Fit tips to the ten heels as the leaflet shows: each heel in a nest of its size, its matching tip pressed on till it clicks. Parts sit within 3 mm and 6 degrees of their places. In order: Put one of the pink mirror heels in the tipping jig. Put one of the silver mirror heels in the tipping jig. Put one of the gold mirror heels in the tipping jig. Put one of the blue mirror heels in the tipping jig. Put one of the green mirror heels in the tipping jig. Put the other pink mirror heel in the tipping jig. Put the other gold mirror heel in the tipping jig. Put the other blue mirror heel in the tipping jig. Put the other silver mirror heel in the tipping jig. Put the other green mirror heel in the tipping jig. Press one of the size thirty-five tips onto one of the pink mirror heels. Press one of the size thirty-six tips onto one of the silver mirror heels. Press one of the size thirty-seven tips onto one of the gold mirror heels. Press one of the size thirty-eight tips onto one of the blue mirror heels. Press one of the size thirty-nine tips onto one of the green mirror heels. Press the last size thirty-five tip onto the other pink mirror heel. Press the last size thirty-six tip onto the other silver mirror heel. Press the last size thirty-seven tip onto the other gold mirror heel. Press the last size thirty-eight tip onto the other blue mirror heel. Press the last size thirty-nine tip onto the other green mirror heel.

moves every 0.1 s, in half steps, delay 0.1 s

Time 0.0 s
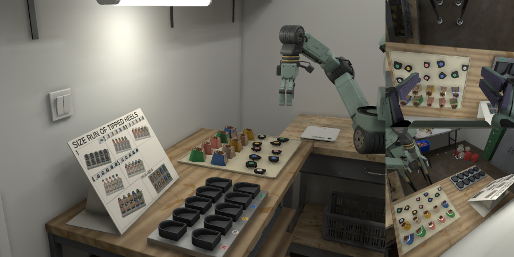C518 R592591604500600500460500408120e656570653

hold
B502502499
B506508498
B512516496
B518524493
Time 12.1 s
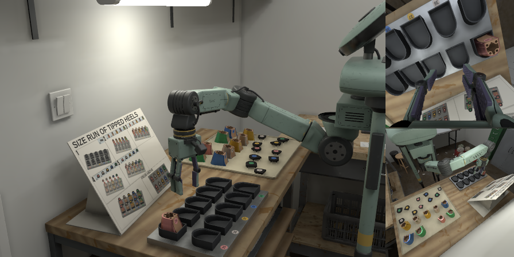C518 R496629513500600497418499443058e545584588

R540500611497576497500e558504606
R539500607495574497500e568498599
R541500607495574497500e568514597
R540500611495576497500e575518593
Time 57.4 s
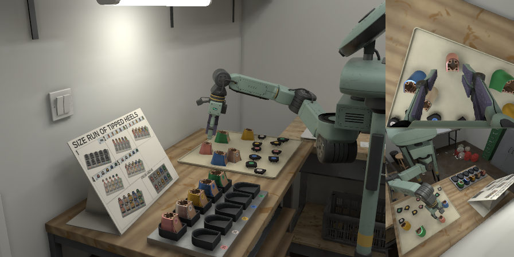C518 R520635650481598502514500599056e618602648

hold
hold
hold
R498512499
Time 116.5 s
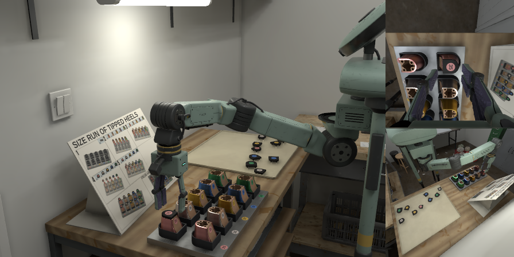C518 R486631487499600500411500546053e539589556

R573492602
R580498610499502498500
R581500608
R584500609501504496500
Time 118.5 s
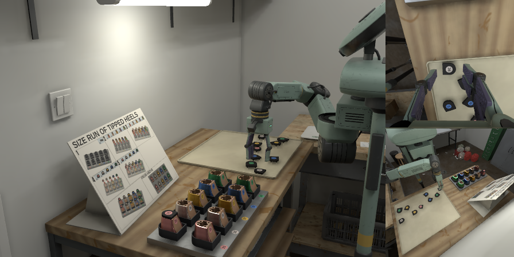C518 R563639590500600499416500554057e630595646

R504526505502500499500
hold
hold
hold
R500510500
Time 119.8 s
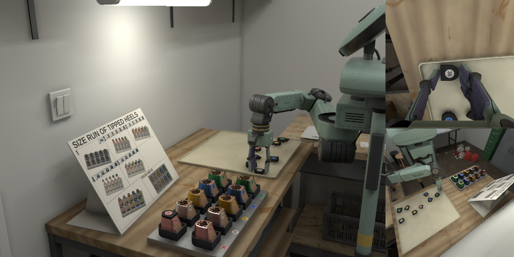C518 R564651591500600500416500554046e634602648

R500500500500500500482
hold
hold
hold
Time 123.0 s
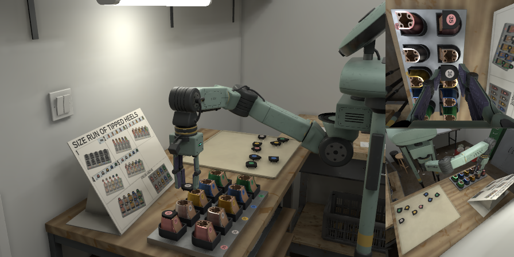C518 R495626507501600500411500546038e544583582

hold
hold
R493508490
R488514479
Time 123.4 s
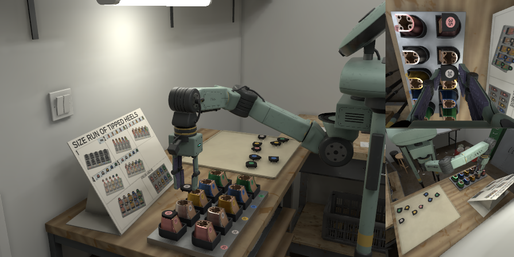C518 R495626507500600500411500546038e544584581

R486520473
R488522474
R493522483
R496516493
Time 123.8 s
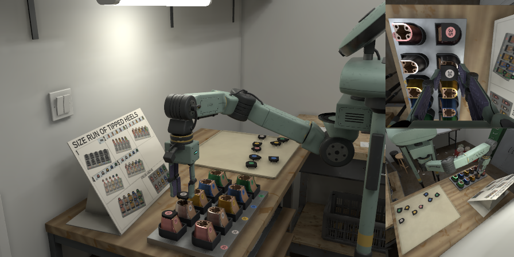C518 R493631501500600500411500546038e542586576

R499510498
R500508500
R500506500
R498508501
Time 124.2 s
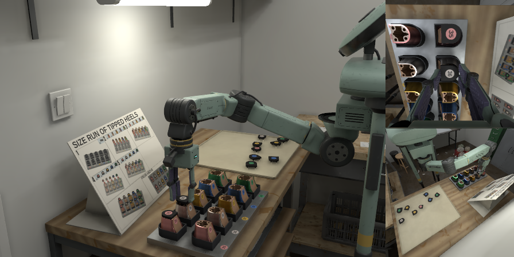C518 R492633501500600500411500546039e541587576

R500516500
R500526500
R500534500501500498500
R500540500
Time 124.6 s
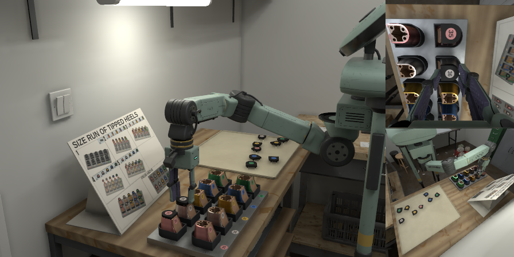C518 R492634501499600500411499546039e541587576

R500538500
hold
hold
R500516500
R500506500500500500500
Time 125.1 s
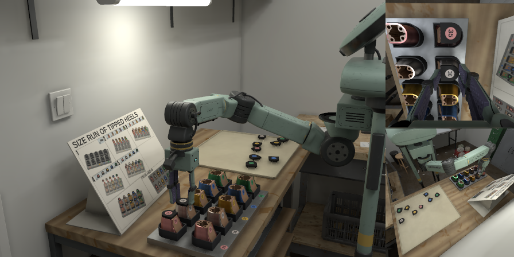C518 R492635501500600500411500546039e541588576

R500502500
R500500500500500500516
hold
hold
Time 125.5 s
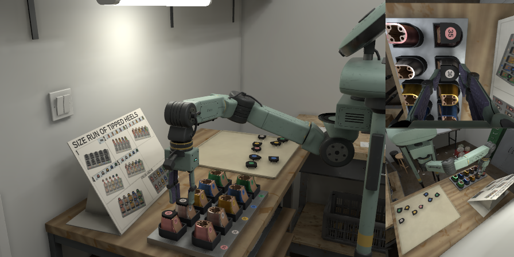C518 R492635501500600500411500546043e541588576

hold
hold
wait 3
R508482512
R518468528
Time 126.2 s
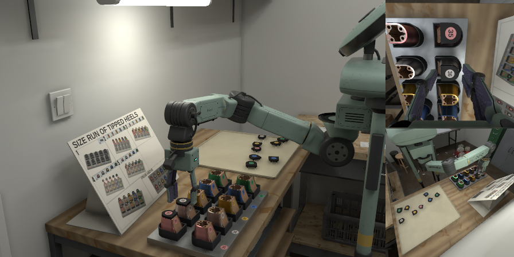C518 R492635501500600500411500546056e541588576

R536468560500506500500
R552482587499514498504
R562492605499534498500
R568498612499552498500e552504616
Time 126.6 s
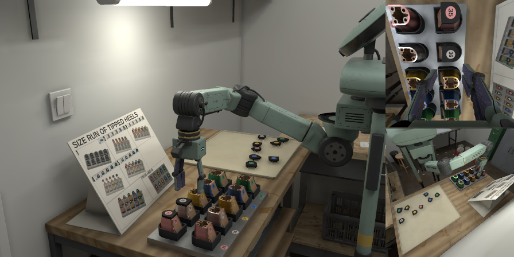C518 R499629512499600500413499550056e546584588

R567500610499564498500e559510610
R564502606499572498500e570498598
R565500604501576498500e576496590
R565500602501576498500e575512587
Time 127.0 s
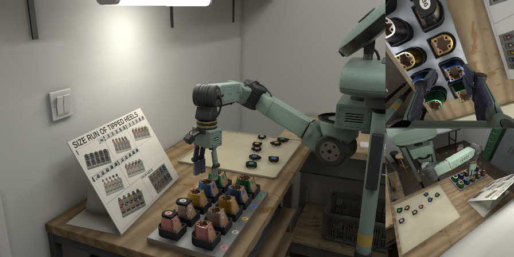C518 R513629534499600499442500581060e559583611

R564500606501576498500e585512584
R564500606501576498500
R566500606499578498500
R565500602499576498500
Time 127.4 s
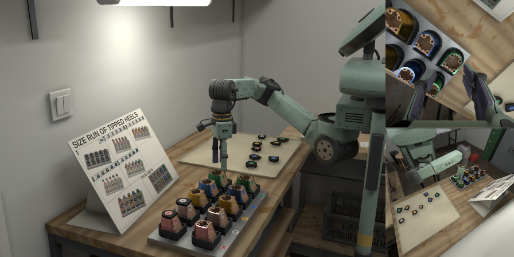C518 R526629556499600500492500600060e577584629

R564500606499578498500
R563500604501576498500
R564500606501576498500
R564500606499578498500
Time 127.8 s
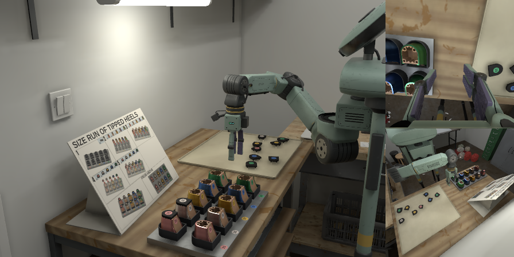C518 R539629577499600500544501590060e604582639

R563500604499576498500e627504509
R563500603499576498500e621508500
R563500604501576498500
R563500603501574498500
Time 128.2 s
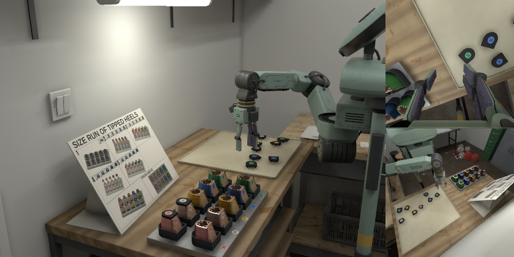C518 R552629598499600499584501554060e631583642

R563500603501574498500
R563500604502576499500
R566500606502576499500e586514473
R566500606500576500500e568534484
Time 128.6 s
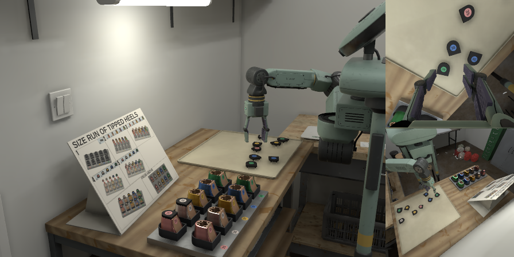C518 R565629620500600500600500503060e653583636

R563500604500574500500e559526481
R562500605501576498500e552504472
R563500603501576498500e545492468
R563504603502574499500e538492472
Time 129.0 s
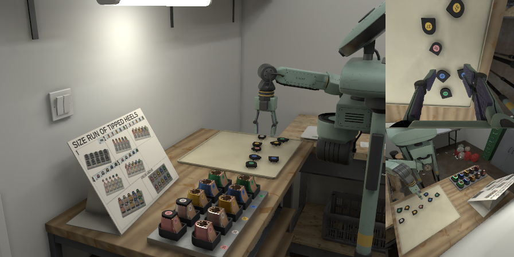C518 R579629641500600499587500451060e667588632

R564516606502570499500e531498478
R562528605502562499500e523506487
R551546583502542499500
R536556560502524499500
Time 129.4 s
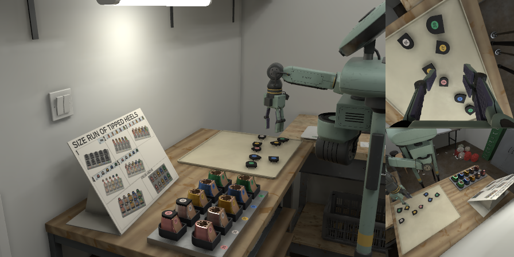C518 R592632663500600499553500415060e674588627

R521556536502510499500
R507544517
R501528504
hold
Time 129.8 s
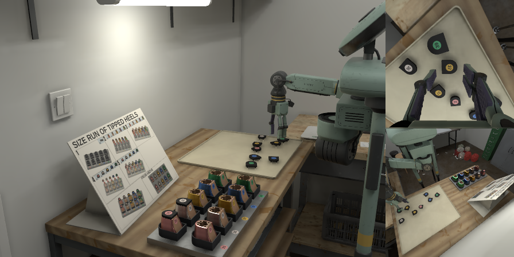C518 R598643671500600499543500410060e676592628

hold
hold
R500510500
R500522500
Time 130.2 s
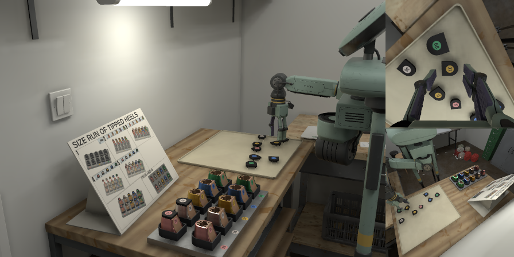C518 R598644671500600500543500410060e676593628

R500528500
R499526498500500500489
R499520498
R500514500
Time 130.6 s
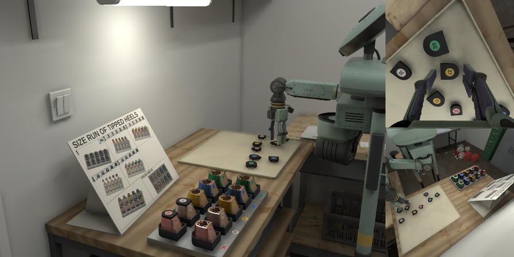C518 R598649671500600500543500410057e677595628

hold
hold
R500500500500500500482
hold
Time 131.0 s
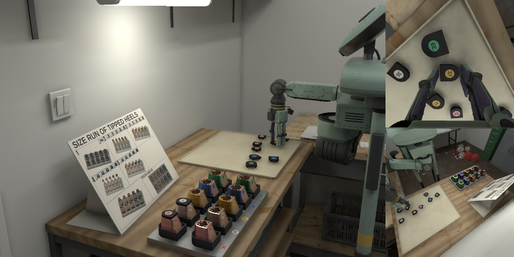C518 R598651671500600500543500410048e677596628

hold
hold
hold
hold
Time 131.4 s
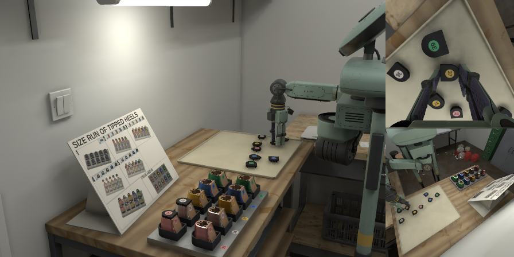C518 R598651671500600500543500410041e677596628

hold
hold
R500474500
R497446497500498500500
R489416484500490500500
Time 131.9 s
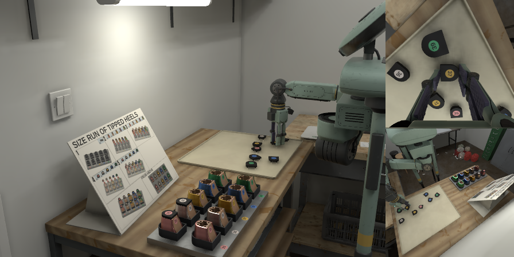C518 R598649671500600500543500410040e677595628

R478402467500480500500e482460495
R462412440500458500500e479468500
R449436417499438498500e476484509
R442466406499426498500
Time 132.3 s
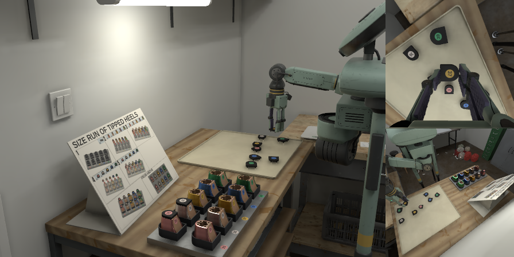C518 R593631664499600500557501418040e674588627

R439488405498424499500
R439498403498422501500
R439500403498422501500
R439502403498420501500
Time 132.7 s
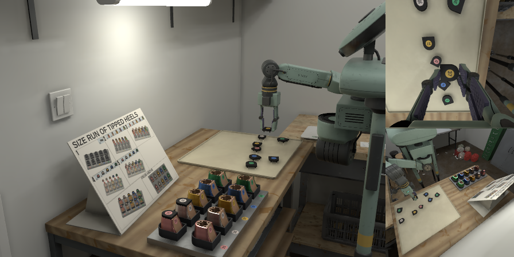C518 R581626645500600501591500458040e667587631

R439502403498422501500
R439502403498420501500
R439500403498422501500e413510538
R439500403498422501500
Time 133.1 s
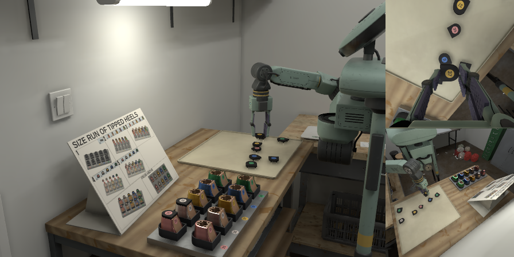C518 R568626625500600501599500513040e655588638

R437500404498422501500
R439502403498422501500
R439502405498422501500
R439500405498422501500
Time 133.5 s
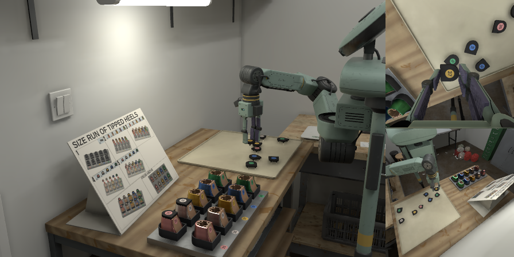C518 R556626605501600500577499564040e633589644

R439500405500424500500
R439500405501424502500e375506486
R439500405499424502500e375512478
R439500405498422501500
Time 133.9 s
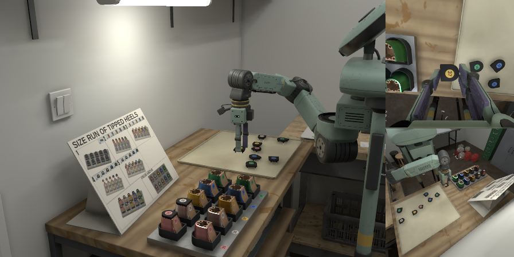C518 R543627585501600501531499595040e608589643

R440500407498424501500
R439500403498422501500
R439500403499422502500
R439502403499420502500e400502433
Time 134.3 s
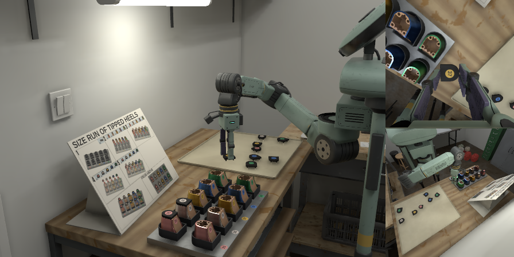C518 R530626566501600500476500597040e582590635

R439500405501424502500e419482428
R436500402501424502500e418486419
R434500402499430502500
R437500404498446501500
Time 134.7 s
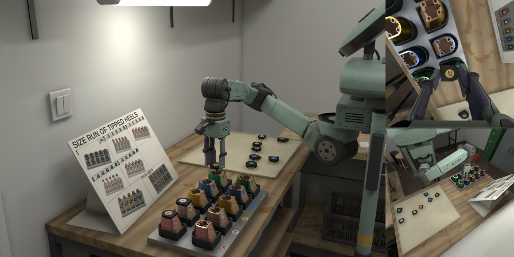C518 R518626546501600501428500569040e563589619

R445500416499468502500
R456500434499484502500
R468500455
R484498480
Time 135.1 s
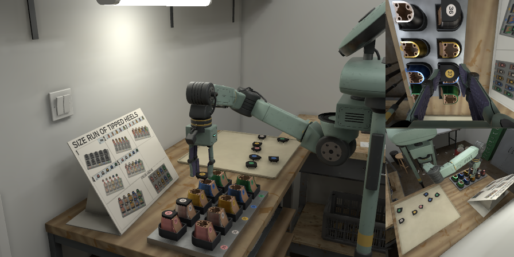C518 R507627527501600500411500546040e550590603

R494498493
hold
hold
R493508490
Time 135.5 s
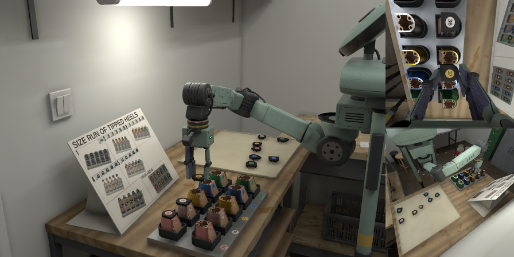C518 R504626525500600500411500546040e548589600

R488516479
R486522473
R487522477
R493520483
